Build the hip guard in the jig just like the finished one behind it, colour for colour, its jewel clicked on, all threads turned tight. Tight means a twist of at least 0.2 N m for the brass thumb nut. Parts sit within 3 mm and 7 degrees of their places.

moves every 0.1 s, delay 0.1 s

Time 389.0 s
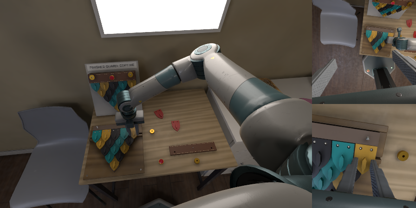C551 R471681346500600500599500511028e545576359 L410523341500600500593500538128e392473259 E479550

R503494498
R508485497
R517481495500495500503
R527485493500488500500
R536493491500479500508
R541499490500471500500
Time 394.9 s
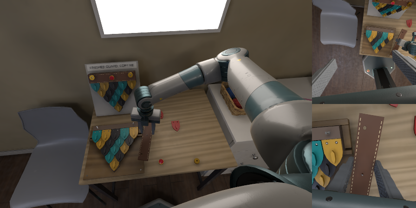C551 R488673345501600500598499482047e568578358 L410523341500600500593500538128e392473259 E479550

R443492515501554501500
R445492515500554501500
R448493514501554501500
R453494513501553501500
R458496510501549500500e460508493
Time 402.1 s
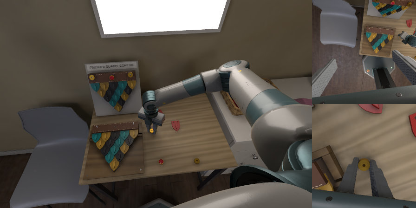C551 R495688354500600500592500460026e573587354 L410523341500600500593500538128e392473259 E479550

R470456499500492499500
R468469500500484499500
R465482499500477500500
R460489500500474500500
R452491499500473500500
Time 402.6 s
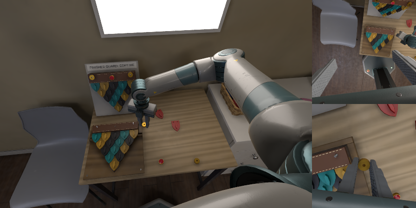C551 R483673354500600500597500474026e564579358 L410523341500600500593500538128e392473259 E479550

R445493500500472500500
R441494499500472500500
R440494500501472501500
R439494499501472501500
R440493500501472501500
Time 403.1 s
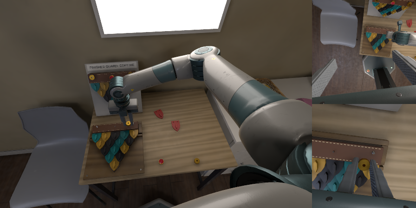C551 R461671354501600499599499514026e542577358 L410523341500600500593500538128e392473259 E479550

R440493499500472501500
R441494500500472501500
R447495499500472501500
R454497500501473500500
R458499499501476500500
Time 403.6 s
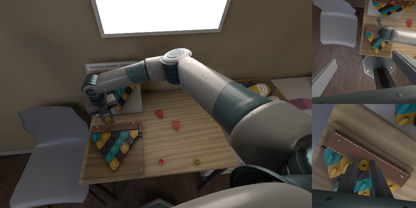C551 R437669354500600499585500552026e518577352 L410523341500600500593500538128e392473259 E479550

R461503500501480501500
R467511499501487501500
R476517500501493501500
R487515500
R495508500
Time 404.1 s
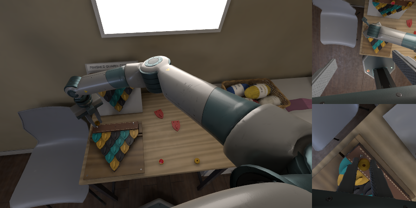C551 R421672354501600500569500572026e502579343 L410523341500600500593500538128e392473259 E479550

hold
hold
hold
hold
R501500499
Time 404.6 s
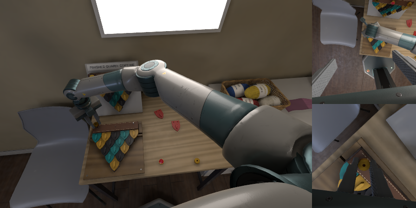C551 R419674354500600500568500573026e500580341 L410523341500600500593500538128e392473259 E479550

R501503499
R501506499
R501509499
R501507499
hold
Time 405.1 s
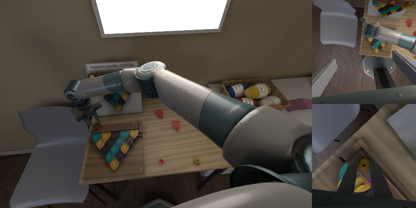C551 R419676354500600500569500573026e499582341 L410523341500600500593500538128e392473259 E479550

hold
hold
hold
R502500499500523500500
R501500499500546500500
R501500499500564500500
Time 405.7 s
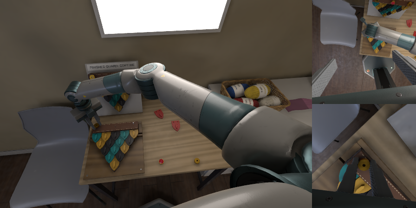C551 R419677354500600500572500569026e499582340 L410523341500600500593500538128e392473259 E479550

R501500499500570500500
R501500499501571500500
R501500499501572500500
R501500499501572500500
R501500499500572501500
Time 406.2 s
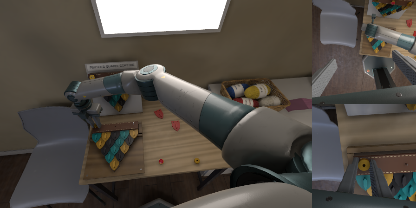C551 R419677354500600500598500481026e499584340 L410523341500600500593500538128e392473259 E479550

R501500499500572501500
R501500499501572501500
R501500499501572501500
R501500499501572501500
R501500499501572501500
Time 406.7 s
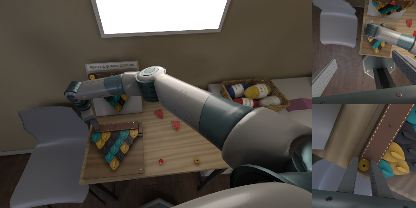C551 R419677354501600500535500406026e499585340 L410523341500600500593500538128e392473259 E479550

R501500500501573501500
R501500500501573501500
R501500500501573501500
R501500500501572500500
R501500500501572500500
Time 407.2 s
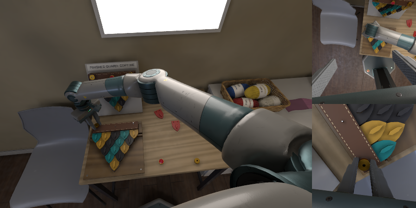C551 R419677354500600500437500422026e500587339 L410523341500600500593500538128e392473259 E479550

R501500500501572500500
R501500500501572500500
R501500499501572500500
R501500499501572500500
R502500499501572500500
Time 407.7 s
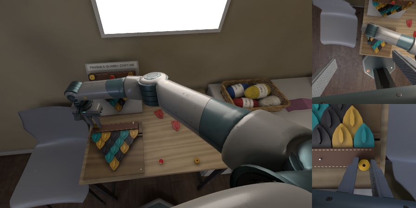C551 R419677354500600500401500514026e500590338 L410523341500600500593500538128e392473259 E479550

R502500499500572501500
R502500499500573501500
R502500499500569501510
R502500499500550500508
hold
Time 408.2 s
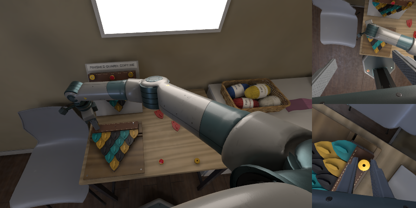C551 R419677354500600500469500595035e501594337 L410523341500600500593500538128e392473259 E479550

hold
R501498499500499500500
R501498499500478500500
R501498500500455500500
R501498500500439500500
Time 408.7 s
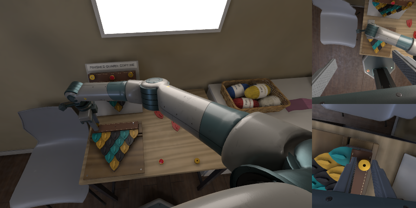C551 R419677354500600500477500597034e501594337 L410523341500600500593500538128e392473259 E479550

R501499500500432500500
R502499499500430500500
R502499499500429500500
R502498499499429500500
R501499499499429500500
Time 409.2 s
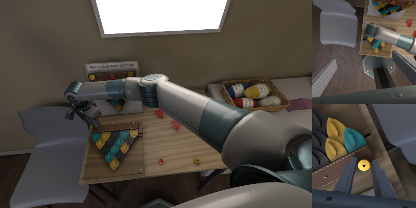C551 R419677354500600500404500529034e501590338 L410523341500600500593500538128e392473259 E479550

R501499499499429500500
R501499499500429500500
R501498500500429500500
R502499499500429500500
R502499499499429500500
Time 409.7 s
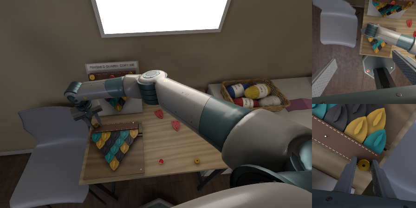C551 R419677354501600500419501442034e500588339 L410523341500600500593500538128e392473259 E479550

R502499499499429500500
R501498500499429500500
R501498500500429500500
R501499499500429500500
R501499499500429500500
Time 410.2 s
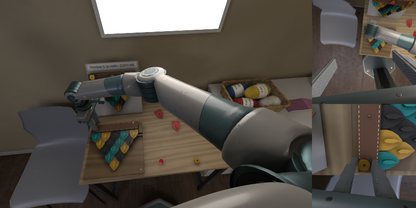C551 R419677354500600500518500402034e499585339 L410523341500600500593500538128e392473259 E479550

R502499499499429500500
R502498499499429500500
R502498499499429500500
R501498500500429500500
R501499499500429500500
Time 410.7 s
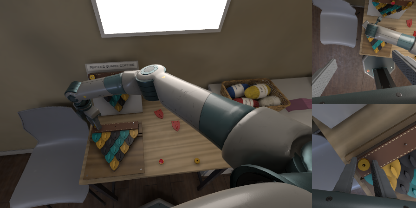C551 R419677354500600500589500455034e499584340 L410523341500600500593500538128e392473259 E479550

R501499499500429500500
R501499499500429500500
R502499499500429500500
R502499499500429499500
R502499499500433499500
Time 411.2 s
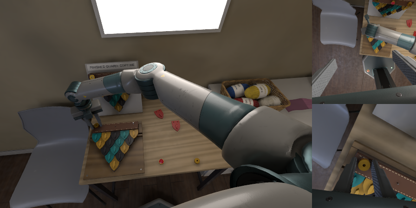C551 R419677354500600500585500552034e499582340 L410523341500600500593500538128e392473259 E479550

R501498499500452500500
R501498500500474500500
hold
R502499500500497500466
hold
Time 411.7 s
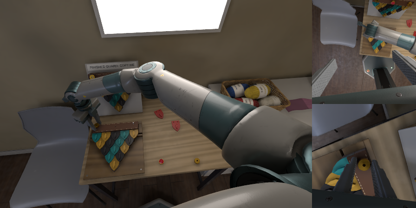C551 R419677354500600500538500592034e499581340 L410523341500600500593500538128e392473259 E479550

R501499499500500500500
hold
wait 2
R502499499500523500500
R502499499500546500500
R502499499500563500500
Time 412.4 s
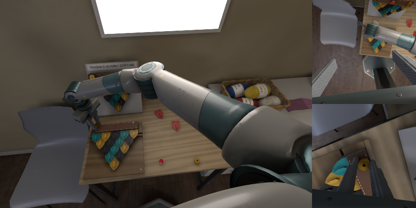C551 R419677354500600500549500587026e498582340 L410523341500600500593500538128e392473259 E479550

R502499499500569500500
R502499499501570500500
R501499499501571500500
R501499499501571500500
R501499499501571500500
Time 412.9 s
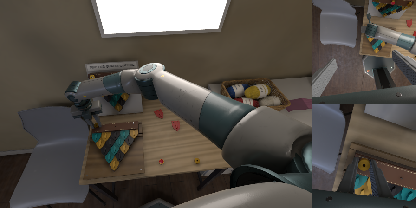C551 R419677354500600500598500518026e499582340 L410523341500600500593500538128e392473259 E479550

R501499499501571500500
R502499499501571501500
R502499499500571501500
R502499499500571501500
R501499499500571501500
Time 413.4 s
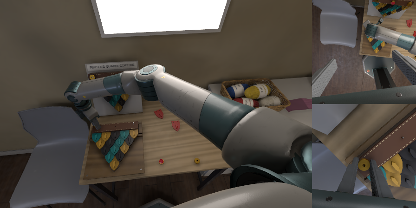C551 R419677354500600500567500425026e499584340 L410523341500600500593500538128e392473259 E479550

R501499499501571500500
R501499499501571500500e500509495
R501499499501572500500
R502499499501572500500
R502499499501571500500
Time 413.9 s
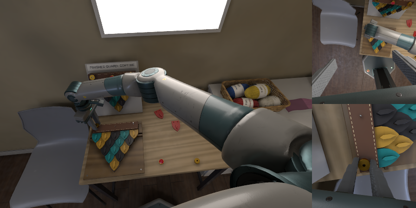C551 R419677354500600499471500404026e500586339 L410523341500600500593500538128e392473259 E479550

R502499499501571500500
R502499499501571500500
R502499499501571500500
R501499500501571500500
R501499500501571500500
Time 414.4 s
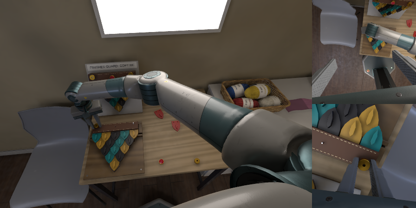C551 R419678354500600500403500475026e501589338 L410523341500600500593500538128e392473259 E479550

R501499500501571500500
R501499499501571500500
R501499499500571500500
R501499499500571500500
R501499499500568500510
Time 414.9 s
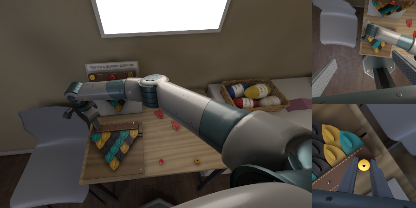C551 R419678354500600500428500570026e501592337 L410523341500600500593500538128e392473259 E479550

R501499499500549500508
hold
hold
R502499499500499500500
R502499499500478500500
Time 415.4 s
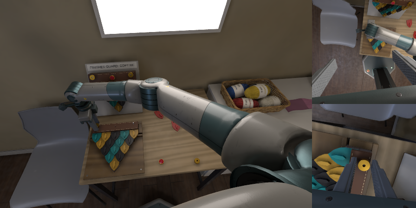C551 R419678354500600500483500599034e501594336 L410523341500600500593500538128e392473259 E479550

R502499499500456500500
R502498500500439500500
R501498500500432500500
R501498499500429500500
R501498499500429501500
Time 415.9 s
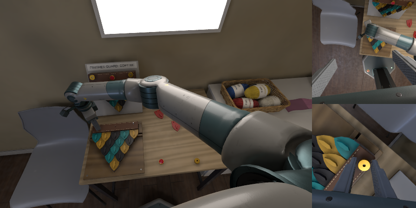C551 R419678354501600500424500566034e500591337 L410523341500600500593500538128e392473259 E479550

R502499499499429500500
R502499500499429500500
R502499499499429500500
R501498499500429500500
R501499499500429500500
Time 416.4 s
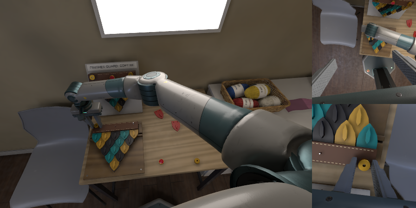C551 R419678354500600500402500479034e500589338 L410523341500600500593500538128e392473259 E479550

R501499500500429500500
R501499499499429500500
R501498499499429500500
R502498499499429500500
R502498499500429500500
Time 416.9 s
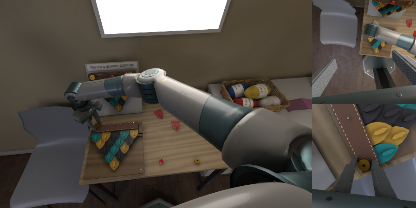C551 R419678354500600500467500406034e499586339 L410523341500600500593500538128e392473259 E479550

R502499499500429500500
R501499500500429500500
R501499500499429500500
R501499499499429500500
R502498499499429500500
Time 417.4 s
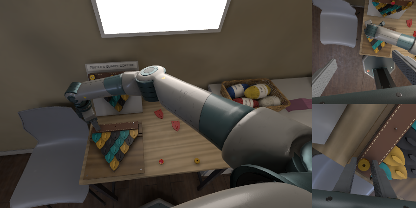C551 R419678354500600500563500422034e499584340 L410523341500600500593500538128e392473259 E479550

R502499499500429500500
R502498499500429500500
R501499499500429500500
R501499499500429500500
R501499499500429500500
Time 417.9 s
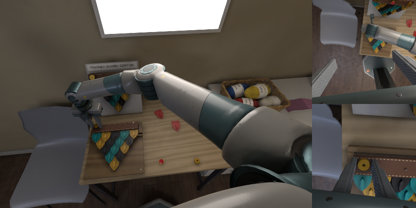C551 R419678354500600500599500514034e499583340 L410523341500600500593500538128e392473259 E479550

R502499499500429499500
R502498499500433499500
R501498500500452500500
R501498500500474500500
hold
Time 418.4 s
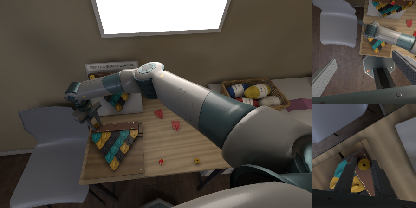C551 R419678354500600500546500589034e499582340 L410523341500600500593500538128e392473259 E479550

R502499499500498500466
hold
R502499499500500500500
hold
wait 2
R501499499500523500500
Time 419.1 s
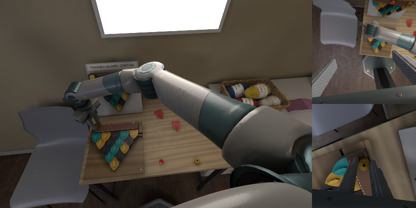C551 R419678354500600500539500592025e499581340 L410523341500600500593500538128e392473259 E479550

R501499499500545500500
R501499499500563500500
R502499499500568500500
R502499499501570500500
R502499499501571500500
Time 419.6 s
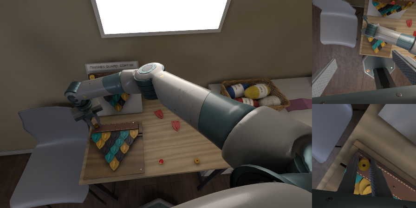C551 R419678354500600500589500546025e498582340 L410523341500600500593500538128e392473259 E479550

R502499499501571500500
R502499499501571500500
R501499499501571500500
R501499499501571501500
R501499499501571501500
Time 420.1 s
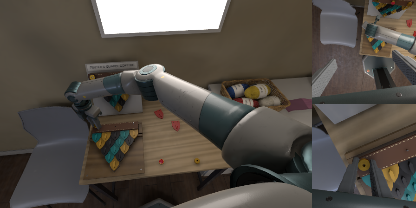C551 R419678354501600500586499449025e499583340 L410523341500600500593500538128e392473259 E479550

R501499499501571501500
R501499499501571501500
R501499499501571501500
R501499499501571501500e501509497
R501499500501571501500
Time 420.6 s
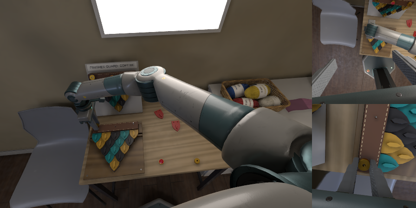C551 R419678354500600500501500400025e499585339 L410523341500600500593500538128e392473259 E479550

R501499500501571500500
R502499500501571500500
R501499500501571500500
R501499500501571500500
R502499499501571500500
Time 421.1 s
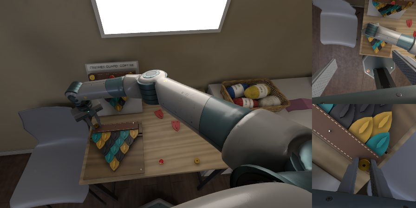C551 R419678354500600499415500447025e500588339 L410523341500600500593500538128e392473259 E479550

R502499499501571500500
R502499499501571500500
R501499499501571500500
R501499499500571500500
R501499499500571500500
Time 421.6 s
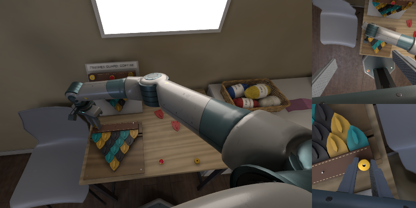C551 R419678354500600500410500545025e501590338 L410523341500600500593500538128e392473259 E479550

R501499499500571500500
R501499499500567500510
R501499499500548500509
R502499499500527500500
hold
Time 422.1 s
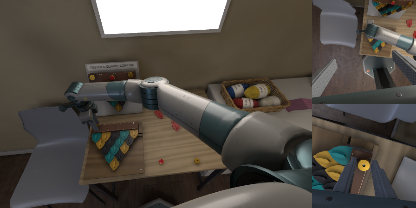C551 R419678354500600500478500598034e501593337 L410523341500600500593500538128e392473259 E479550

R502499499500499500500
R502499499500477500500
R501499500500455500500
R501499500500439500500
R501499499500432500500
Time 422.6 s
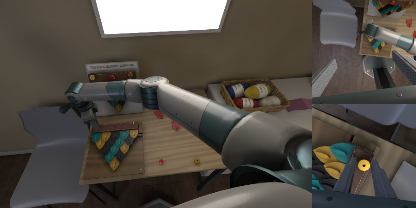C551 R419678354500600500455500589034e501593337 L410523341500600500593500538128e392473259 E479550

R502498499500430500500
R501498499500429500500
R502498500500429500500
R502499499500429500500
R501499500500429500500
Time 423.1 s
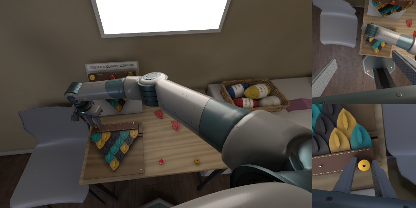C551 R419678354501600500400501509034e500590338 L410523341500600500593500538128e392473259 E479550

R501499499499429500500
R501498499499429500500
R501498499499429500500
R502499499500429500500
R502499500500429500500
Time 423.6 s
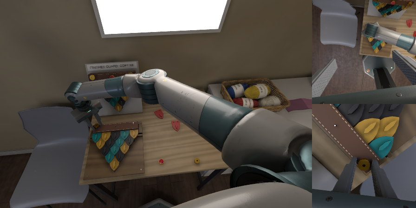C551 R419678354500600500449500414034e500587339 L410523341500600500593500538128e392473259 E479550

R502499499500429500500
R501498499499429500500
R501498499499429500500
R501499499499429500500
R502499499500429500500
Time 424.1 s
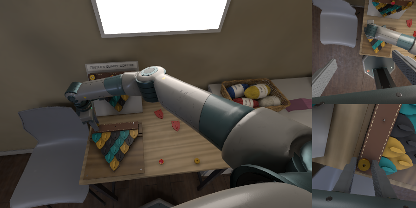C551 R419678354500600500537500407034e499585339 L410523341500600500593500538128e392473259 E479550

R501499499500429500500
R502498500500429500500
R501498500500429500500
R501498499499429500500
R501499499500429500500
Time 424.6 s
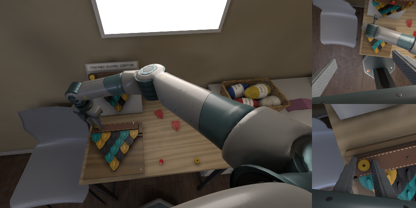C551 R419678354500600500599500483034e499583340 L410523341500600500593500538128e392473259 E479550

R502499499500429500500
R502499499500429500500
R502499499500429499500
R501499499500433499500
R501499499500452500500
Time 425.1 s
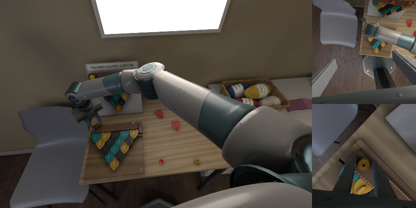C551 R419678354500600500566500575034e499582340 L410523341500600500593500538128e392473259 E479550

R501499499500474500500
hold
R502498500500497500466
hold
R501498499500500500500
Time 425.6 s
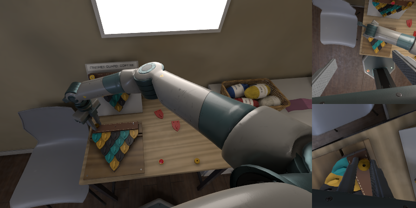C551 R419678354500600500538500593026e498582340 L410523341500600500593500538128e392473259 E479550

R501498499
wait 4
R502497499
hold
hold
hold
R502498499500523500500
R502498499500546500500
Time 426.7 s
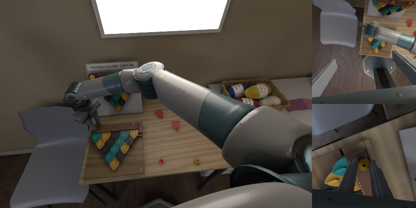C551 R419678354500600500539500592026e499582340 L410523341500600500593500538128e392473259 E479550

R502498499500563500500
R502498499500569500500
R502498499501570500500
R502498499501571500500
R502498499501571500500
